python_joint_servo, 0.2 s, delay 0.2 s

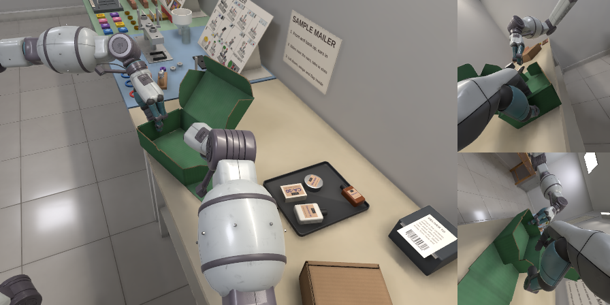R joints 89 57 -47 120 86 -52 -50, 711 -121 104, 54 19 -82, -6 98 19, 26, tips 24 25 134, 25 89 135, 9 54 92. L joints 105 56 -69 103 119 -60 -54, 699 133 51, 0 -26 -97, 0 97 -26, 0, tips 22 -50 153, 24 -76 155, 9 -55 82. Torso joints 274. Base. Camera 285 -591 690, 53 51 -68, 73 -68 6
right.servo_j([1.545, 0.988, -0.816, 2.097, 1.507, -0.908, -0.875])
right.gripper.move(0.026)
right.move_thumb(0.024, 0.025, 0.134)
right.move_index(0.025, 0.089, 0.135)
right.move_middle(0.009, 0.054, 0.092)
left.servo_j([1.825, 0.970, -1.204, 1.799, 2.072, -1.049, -0.951])
left.gripper.move(0.000)
left.move_thumb(0.022, -0.050, 0.153)
left.move_index(0.024, -0.076, 0.155)
left.move_middle(0.009, -0.055, 0.082)
torso.move(0.274)
base.move(0.000, 0.000, 0.000)

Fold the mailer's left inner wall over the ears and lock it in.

right.servo_j([1.634, 1.012, -0.824, 2.026, 1.688, -1.122, -0.780])
right.move_thumb(0.024, 0.025, 0.133)
right.move_index(0.025, 0.090, 0.135)
right.move_middle(0.009, 0.054, 0.093)
left.move_thumb(0.022, -0.056, 0.151)
left.move_index(0.024, -0.072, 0.153)
